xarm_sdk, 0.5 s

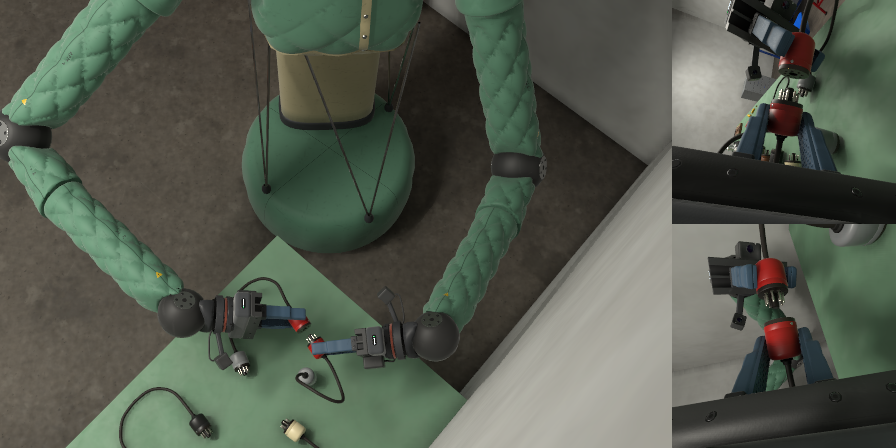R 698 -106 96, 4 98 -22, 13 -22 -97, 31. L 758 -65 97, 2 -98 -21, -13 21 -97, 30. Camera 1066 -88 1502, -37 4 -93, 5 100 2
right.set_servo_cartesian([697.7, -106.4, 96.4, -102.6, -7.8, -0.6])
right.set_gripper_position(239)
left.set_servo_cartesian([757.6, -65.1, 96.8, -102.4, -7.2, -177.3])
left.set_gripper_position(235)

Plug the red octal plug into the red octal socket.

right.set_servo_cartesian([697.6, -106.4, 96.5, -102.6, -7.8, -0.6])
right.set_gripper_position(0)
left.set_servo_cartesian([742.0, -74.1, 96.4, -102.4, -7.1, -177.2])
left.set_gripper_position(3)
